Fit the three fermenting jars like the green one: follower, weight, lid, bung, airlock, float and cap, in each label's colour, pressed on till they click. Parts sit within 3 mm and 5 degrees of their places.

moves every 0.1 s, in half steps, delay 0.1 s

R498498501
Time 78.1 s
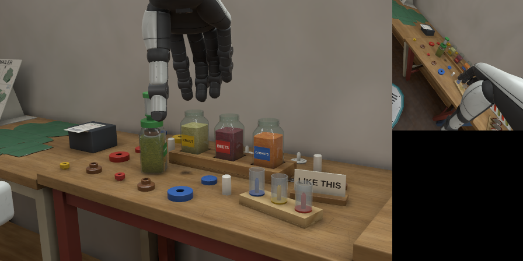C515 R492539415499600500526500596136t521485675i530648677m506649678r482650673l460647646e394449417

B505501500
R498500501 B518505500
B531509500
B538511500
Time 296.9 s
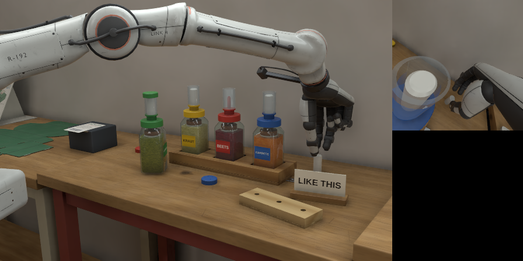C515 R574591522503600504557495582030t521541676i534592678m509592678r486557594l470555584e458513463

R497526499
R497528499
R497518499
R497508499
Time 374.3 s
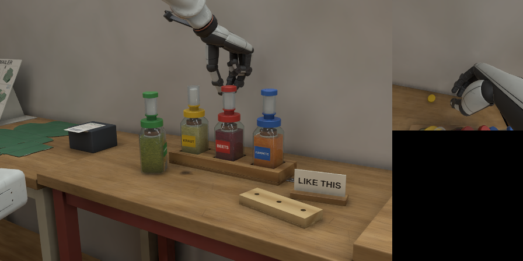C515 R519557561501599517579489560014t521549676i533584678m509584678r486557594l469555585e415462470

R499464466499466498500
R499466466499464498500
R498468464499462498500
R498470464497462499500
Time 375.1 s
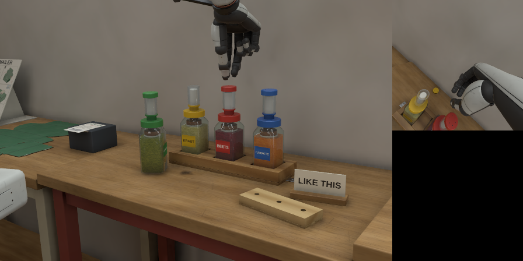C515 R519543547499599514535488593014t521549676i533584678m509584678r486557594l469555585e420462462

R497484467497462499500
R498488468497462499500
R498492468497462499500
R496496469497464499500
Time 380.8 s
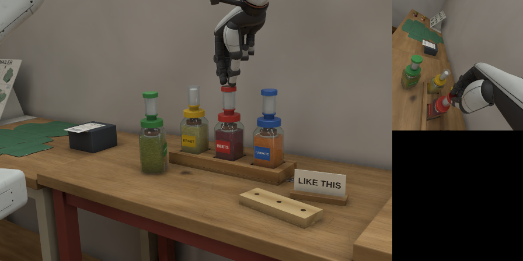C515 R519547533497600509466491594003t521554677i534577679m509579678r486557594l470555585e440479463

Rt500505500m500495500
R497506499t500501500i500498500m500499500
R497514499t500504499i499497499m500498499r500500498l500500499
R497526499t501508497i499495498m500496498r500500496l501500496
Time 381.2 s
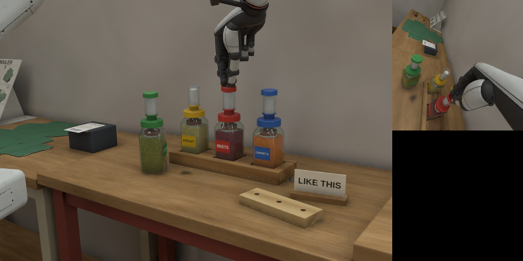C515 R519547532497600509466491594000t521557677i534573679m509575678r486557594l470555585e440479463

R497540499t501511497i498495498m500495498r500500496
R497556499i499495498r500500496l501501496
R498568501r500500496l501501496
R499570503t501508497r500500496
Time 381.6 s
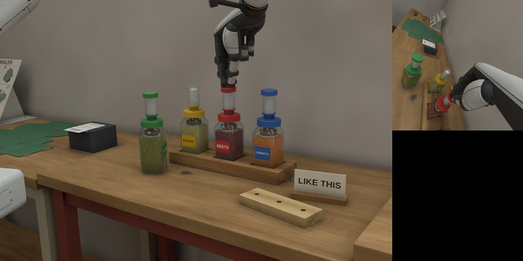C515 R519548531498600509467491594000t522561676i534574679m509573677r486557589l470556580e439478463

Rm499496498r500501496l501501497
Rr500501496l500501497
hold
Rr500501496l500501497
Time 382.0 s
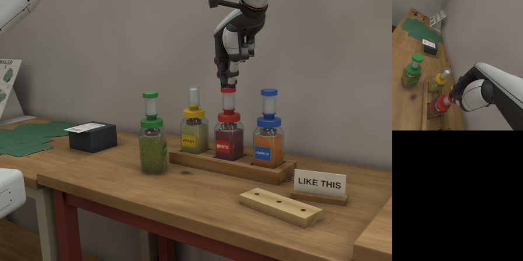C515 R519548531498600509467491594000t522561675i534573678m509573677r486558584l470557576e439479463

R498552505
R498534505
R498520505r499502498l500501498
R498504505
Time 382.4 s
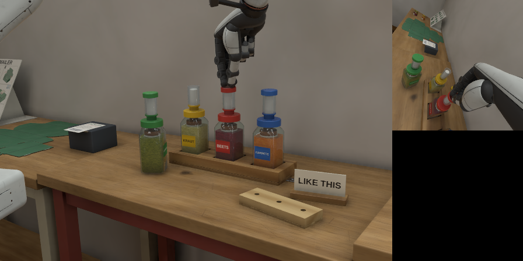C515 R519548532497600508467491594000t521561675i534573678m509573677r486558581l470558573e440479463

R498494505l500501499
R497484503i498496498r500501499
R496482500t501502499i499501499m500502499r500500502l501499502
R497486497t500490501i502514502m500511501r500499505l501497508
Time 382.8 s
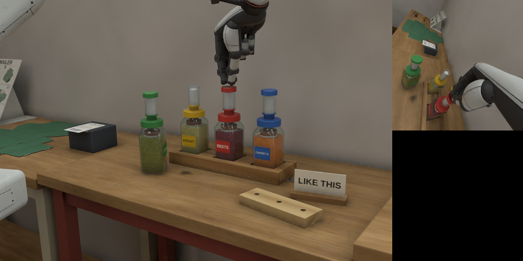C515 R519546533497600508466491594000t521560676i533573678m509573677r486560580l469559572e440479464

R497494499t500482501i502517500m500517501r500499509l501498508
Rt500482501i500515500m500515501r500498507l501498509
Rr500499503
Rr500500503l501499504
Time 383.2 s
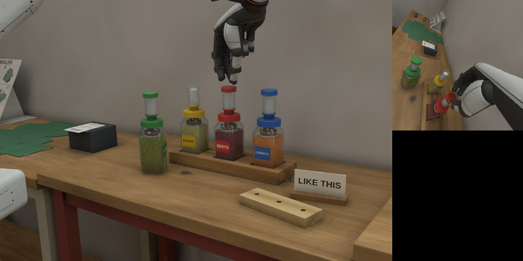C515 R519545533497600508466491594025t521544676i534589678m509589678r486558589l470556582e439479463

Rr500500503
hold
R498488501500506500500t500495500i500505500m500506500r500500503
R497472503501520502500t500490500i500510500m500510500r500499502
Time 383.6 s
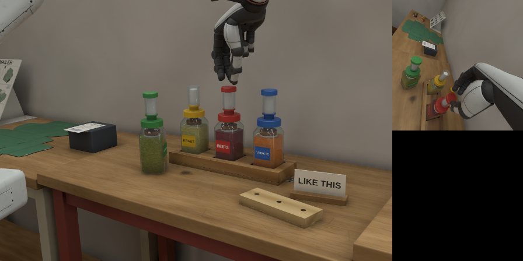C515 R519545533497600508467491594028t522541676i534591678m509591678r486558592l470555585e439479463

R495466509501530504500
R497474514501534504500
R497486520503536501500
R497494525503536501500
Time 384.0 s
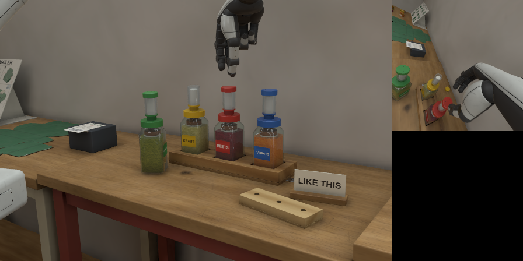C515 R519539535496599510489490599047t522532676i534601678m509601678r486557593l470555585e434473462

R495498526503536503500
R497502529503536503500
R497506529503536501500
R495510530503536501500
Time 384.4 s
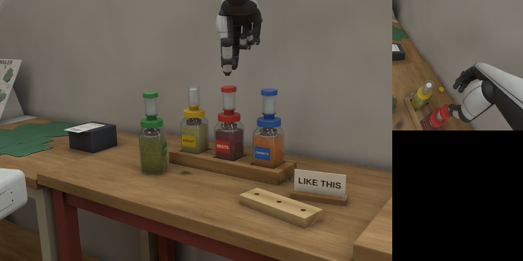C515 R519540542495599512517489598048t522532676i534601678m509601678r486557594l470555585e427467462

R495512530503536501500
R496514532503536501500
R496518534503538501500
R496520534503538501500
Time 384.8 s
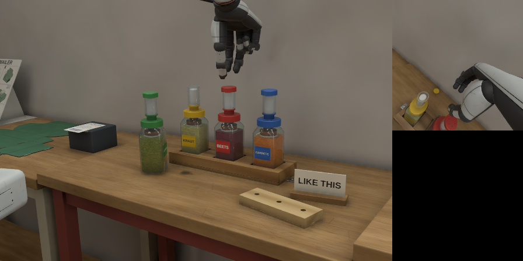C515 R519543549496599514544489589048t522532676i534601678m509601678r486557594l470555585e421463463

R496522532503536501500
R494524535503534501500
R496526534501536502500
R496528534501536502500
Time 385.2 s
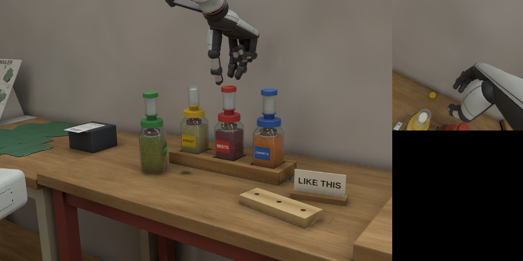C515 R519549556498599516567489574048t522532676i534601678m509601678r486557594l470555585e417461465

R496528532500534500500
R495530530501532502500
R495528530503530501500
R496528527501530502500
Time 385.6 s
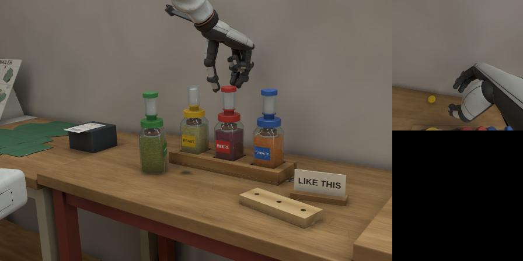C515 R519555563499598517584491554048t522532676i534601678m509601678r486557594l470555585e415462470

R496530527501530502500
R497532529500532500500
R497536529500532500500
R497540529501534502500
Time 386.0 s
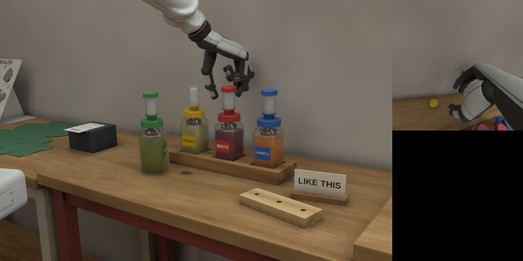C515 R518563570502598518594492532048t522532676i534601678m509601678r486557594l470555585e415465476

R499544529501534502500
R497548529501536502500
R497552529501538502500
R497556529501536502500
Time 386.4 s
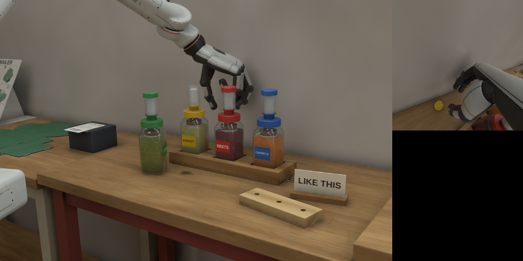C515 R518573576504598518600495506048t522532676i534601678m509601678r486557594l470555585e417471485

R498562527501536504500
R498570522501536504500
R497576519501536502500
R496574512501530502500
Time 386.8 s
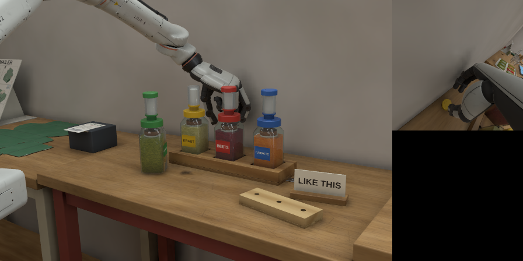C515 R518587582506598518598498478048t522532676i534601678m509601678r486557594l470555585e420483496

R499556507503518501500
R498534501502510499500
R497514499500504500500
hold
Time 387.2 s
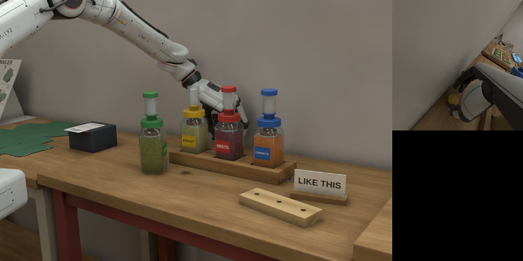C515 R518599583508598518594499465048t522532676i534601678m509601678r486557594l470555585e423494503

hold
hold
R497510499
R497522499
R497524499
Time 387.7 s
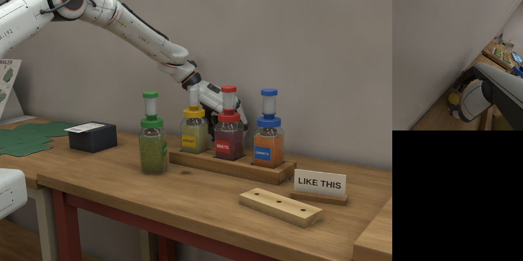C515 R518601583508598517594499465048t522532676i534601678m509601678r486557594l470555585e423495504

R499514498
R499506498
Rm500501501
hold
Rt500502500i500497500m500499501
